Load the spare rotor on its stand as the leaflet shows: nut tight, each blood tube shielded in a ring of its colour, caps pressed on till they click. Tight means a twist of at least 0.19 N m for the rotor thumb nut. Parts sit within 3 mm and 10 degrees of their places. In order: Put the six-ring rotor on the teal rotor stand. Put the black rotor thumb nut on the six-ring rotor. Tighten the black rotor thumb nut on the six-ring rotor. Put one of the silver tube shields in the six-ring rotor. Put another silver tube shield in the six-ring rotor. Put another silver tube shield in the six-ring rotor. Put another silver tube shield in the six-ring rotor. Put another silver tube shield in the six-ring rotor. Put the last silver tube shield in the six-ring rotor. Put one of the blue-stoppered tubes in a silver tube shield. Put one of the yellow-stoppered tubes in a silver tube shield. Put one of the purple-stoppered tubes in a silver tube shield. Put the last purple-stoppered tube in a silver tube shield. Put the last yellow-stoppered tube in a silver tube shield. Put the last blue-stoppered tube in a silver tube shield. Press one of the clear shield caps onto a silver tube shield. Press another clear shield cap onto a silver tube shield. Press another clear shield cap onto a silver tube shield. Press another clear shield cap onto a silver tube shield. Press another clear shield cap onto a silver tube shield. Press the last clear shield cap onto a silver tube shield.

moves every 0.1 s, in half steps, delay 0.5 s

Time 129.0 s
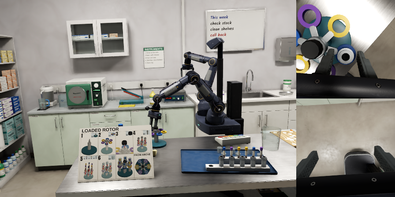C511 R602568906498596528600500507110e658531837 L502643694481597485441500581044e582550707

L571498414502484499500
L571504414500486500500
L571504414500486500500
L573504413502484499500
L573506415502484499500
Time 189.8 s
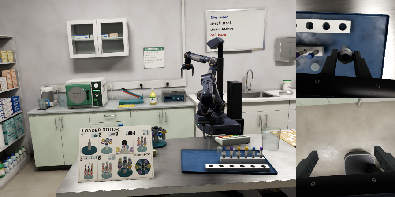C511 R602568905498596528600500507110e658531837 L583629591496597476401500517031e603552680

L428488579500512500500e482484541
L429488583501512502500
L433490585501512502500
L437490587500512500500
L438488588500512500500
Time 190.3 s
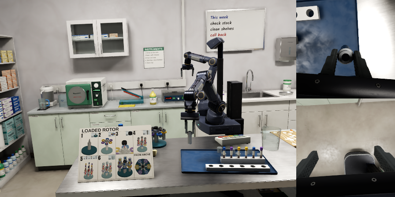C511 R602568905498596528600500507110e658531837 L559626608493597477404500527031e598548689

L437488590500512500500
L437490590500512500500
L437490587500512500500
L439490586501512502500
L445492580501510502500
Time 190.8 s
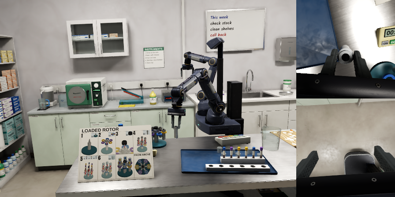C511 R602568905498596528600500507110e658531837 L538624632490597478408500539031e595544700

L454504567500508500500
L466516550500506500500
L481524527500504500500
L495524509
L503516503
